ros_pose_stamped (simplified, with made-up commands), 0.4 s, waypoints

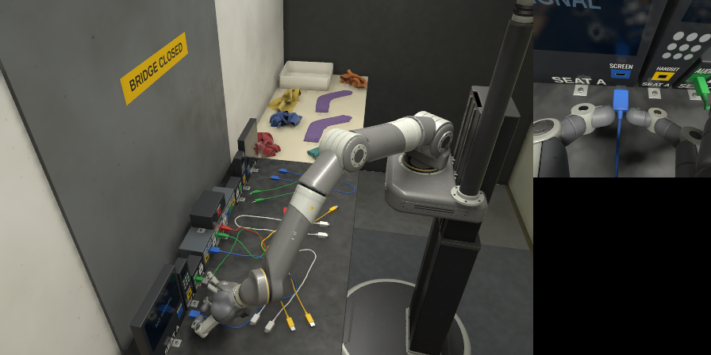R 639 563 51, 73 -2 -68, 1 -100 4, 13, tips 0 -21 159, 30 121 160, 0 15 161, -30 126 156. Camera 225 1206 1047, 24 -78 -58, -96 -27 -3
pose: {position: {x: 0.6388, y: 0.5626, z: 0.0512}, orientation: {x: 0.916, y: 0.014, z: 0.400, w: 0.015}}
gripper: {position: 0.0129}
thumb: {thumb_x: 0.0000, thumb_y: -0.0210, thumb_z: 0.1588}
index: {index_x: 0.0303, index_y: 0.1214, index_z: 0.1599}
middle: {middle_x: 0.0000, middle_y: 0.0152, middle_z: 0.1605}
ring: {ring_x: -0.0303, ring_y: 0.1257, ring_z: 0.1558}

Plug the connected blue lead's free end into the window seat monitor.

pose: {position: {x: 0.6556, y: 0.5632, z: 0.0504}, orientation: {x: 0.916, y: 0.020, z: 0.400, w: 0.004}}
gripper: {position: 0.0000}
thumb: {thumb_x: 0.0000, thumb_y: -0.0070, thumb_z: 0.1508}
index: {index_x: 0.0303, index_y: 0.1261, index_z: 0.1551}
middle: {middle_x: 0.0000, middle_y: -0.0058, middle_z: 0.1475}
ring: {ring_x: -0.0303, ring_y: 0.1261, ring_z: 0.1554}
